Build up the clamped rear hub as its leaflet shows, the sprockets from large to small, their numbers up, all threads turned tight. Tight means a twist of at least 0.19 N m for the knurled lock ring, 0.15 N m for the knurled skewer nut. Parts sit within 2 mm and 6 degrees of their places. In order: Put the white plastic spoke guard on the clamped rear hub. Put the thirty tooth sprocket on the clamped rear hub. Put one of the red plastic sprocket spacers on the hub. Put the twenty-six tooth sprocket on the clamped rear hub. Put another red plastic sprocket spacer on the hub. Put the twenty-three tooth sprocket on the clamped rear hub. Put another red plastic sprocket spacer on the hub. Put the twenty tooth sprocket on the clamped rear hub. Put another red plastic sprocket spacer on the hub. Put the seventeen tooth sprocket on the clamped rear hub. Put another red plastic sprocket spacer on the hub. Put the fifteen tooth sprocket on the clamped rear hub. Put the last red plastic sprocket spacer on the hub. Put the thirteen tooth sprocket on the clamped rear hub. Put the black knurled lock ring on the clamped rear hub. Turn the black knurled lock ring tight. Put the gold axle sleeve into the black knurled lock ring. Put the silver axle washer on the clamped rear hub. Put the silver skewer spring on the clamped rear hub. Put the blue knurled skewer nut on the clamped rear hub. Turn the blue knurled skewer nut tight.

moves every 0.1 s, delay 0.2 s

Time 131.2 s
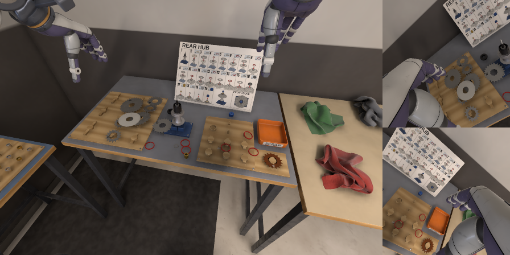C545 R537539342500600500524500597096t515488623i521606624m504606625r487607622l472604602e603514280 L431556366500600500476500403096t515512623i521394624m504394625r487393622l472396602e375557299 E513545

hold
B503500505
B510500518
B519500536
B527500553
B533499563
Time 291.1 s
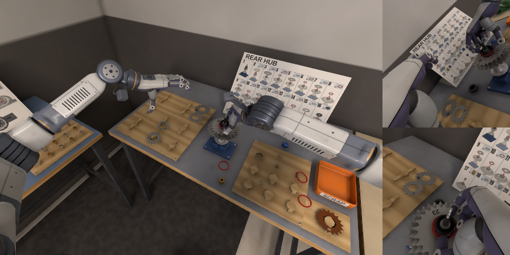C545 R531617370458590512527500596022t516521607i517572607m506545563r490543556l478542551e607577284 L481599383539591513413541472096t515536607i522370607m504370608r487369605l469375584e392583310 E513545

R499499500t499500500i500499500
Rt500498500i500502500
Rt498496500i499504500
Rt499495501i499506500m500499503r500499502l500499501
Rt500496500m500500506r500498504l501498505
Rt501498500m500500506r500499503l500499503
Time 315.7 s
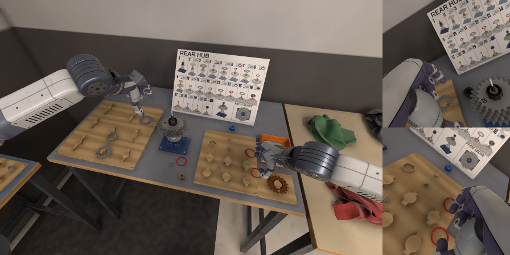C545 R558632334479598501504500600028t516517606i516577607m506543574r490540566l478539560e630573255 L458592372521597512477517404049t515497624i515409626m507457574r490460565l478460557e375568296 E513545

L464506499510522500500l500500501
L466511499509519500500
L470515498509518500500l500501501
L473519498508518500500
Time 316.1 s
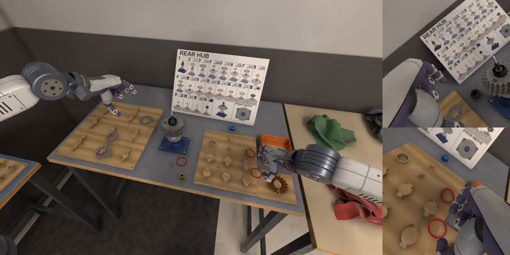C545 R560635333479598499507502600028t516517606i516577607m506543574r490540566l478539560e630573254 L445591371526595519448531420049t515497624i515409626m507457574r490460566l479460559e365557279 E513545

L476519499508517501500
L485512500506511500500
L495505500502505500500
L500500499
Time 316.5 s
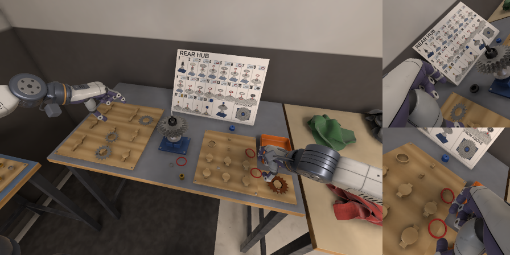C545 R560635334479598499506502600028t516517606i516577607m506543574r490540566l478539560e630573254 L431598371531592524429539442049t515497624i515409626m507457574r490460566l479461560e363553275 E513545

hold
hold
hold
hold
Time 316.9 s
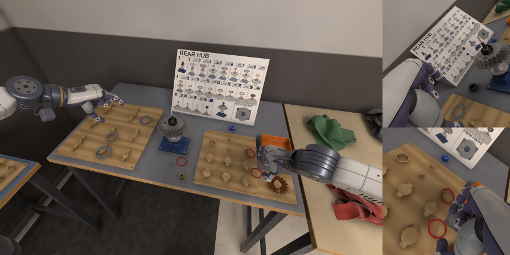C545 R560635333479598499506502600028t516517606i516577607m506543574r490540566l478539560e630573254 L430599371533591524426540446049t515497624i515409626m507457574r490460566l479461560e363553274 E513545

R499500501
hold
hold
hold
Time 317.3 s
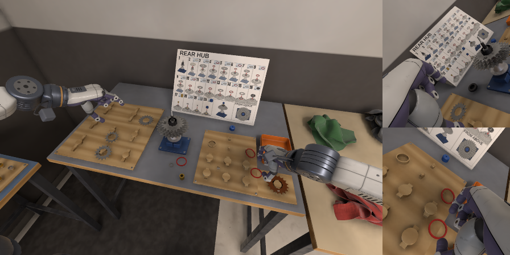C545 R560635334479598499506502600028t516517606i516577607m506543574r490540566l478539560e630573254 L430599371532591524426540446049t515497624i515409626m507457574r490460566l479461560e363553274 E513545

R501515504499500500500
R502528508
R502532508
R501525506
R500518503
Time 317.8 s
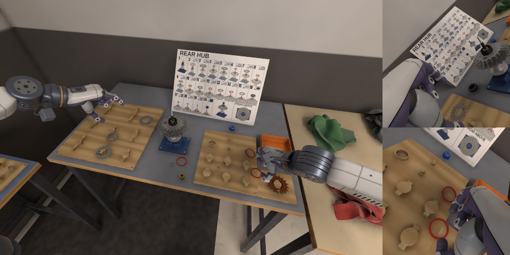C545 R560640335479598498506503600028t516517606i516577607m506543574r490540566l478539560e629576255 L430599371533591524426540446049t515497624i515409626m507457574r490460566l479461560e363553275 E513545

R499513500 L500500500
R500508500
R501505500
R501503500
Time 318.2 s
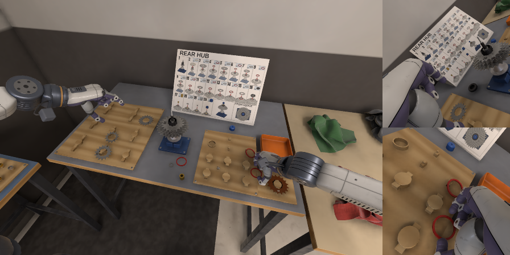C545 R560648337479598498506503600028t516517606i516577607m506543574r490540566l478539560e627580256 L430599371532592524426540446049t515497624i515409626m507457574r490460566l479461560e363553274 E513545

hold
hold
hold
hold
Rt501505500i501490501
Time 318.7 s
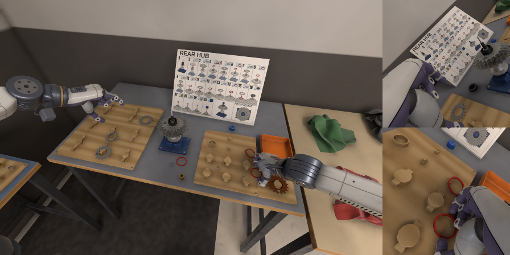C545 R561649337479598498506503600028t516517606i516577607m506543574r490540566l478539560e627580256 L430599371533591524426540446049t515497624i515409626m507457574r490460566l479461560e363553275 E513545

R500501500
Ri501495500
Rt499500499i500499499
Rt499503499i500497498m500500499r500500499l501500499
Rt500505499i501494498m500500497r500500497l501500497
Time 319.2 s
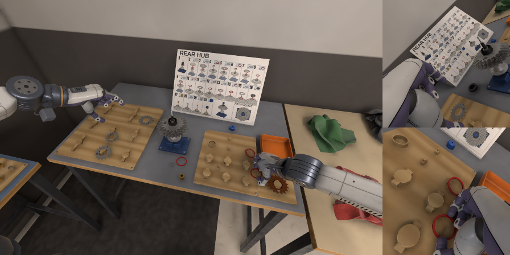C545 R561649337479598499506503600023t517519607i517571608m506543574r490540566l478539560e627580256 L430599371533591524426540446049t515497624i515409626m507457574r490460566l479461560e363553275 E513545

Rt501507499i501493498
Rm500500497r500500497l501500497
Rt500506498m500500497r500500497l501500498
Rm500500497l501500498
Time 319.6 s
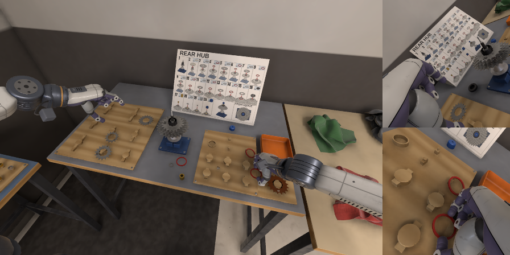C545 R561650337479598498506503600022t516520607i517571607m506543572r490540564l479539557e627580256 L430599371533591524426540446049t515497624i515409626m507457574r490460566l479461560e363553275 E513545

Rm500500497r500500497l500500498
hold
Rm500500497r500501497l500500498
hold
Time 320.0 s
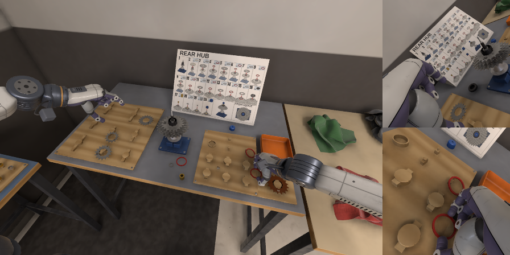C545 R561650337479598498506503600022t517520607i517571607m506543568r490540561l479539555e627580256 L430599371533591524426540446049t515497624i515409626m507457574r490460566l479461560e363553275 E513545

Rm500500497r500501498l500501498
hold
R500498500
R500493500m500501499r499501499l500501499
R499483501e503489502
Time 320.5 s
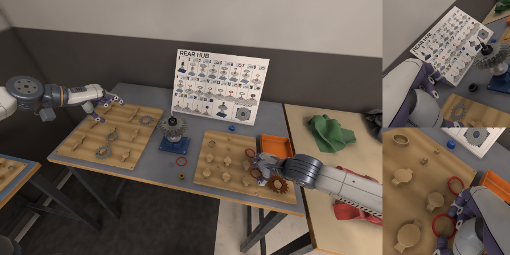C545 R561650337479598498506503600022t517520607i517571607m506543564r490541557l479540552e627580256 L430599371533591524426540446049t515497624i515409626m507457574r490460566l479461560e363553275 E513545

R496475502
R487471507500499500500m500501499r500502499l500501499
R476470511500497500500
R465468517500495500500
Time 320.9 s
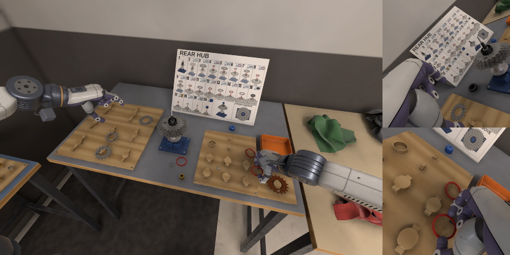C545 R560645337479598498506503600023t517520607i517571608m506544563r490542557l478541551e628577257 L430599371532592524426540446049t515497624i515409626m507457574r490460566l479461560e363553274 E513545

R459467519500494500500
R456467521500493500500e477490538
R456467521500494500500e475486538
R457467520500494500500
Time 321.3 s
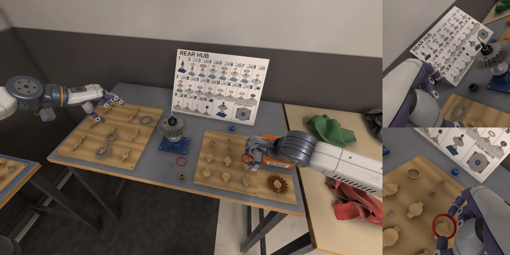C545 R548631343479598497501503600023t517520607i517571608m506545563r490543556l478542551e623574267 L430599371532592524426540446049t515497624i515409626m507457574r490460566l479461560e363553275 E513545

R457467520500494500500
R456467520500494500500
R456467520500494500500
R456467520500494500500e464482530
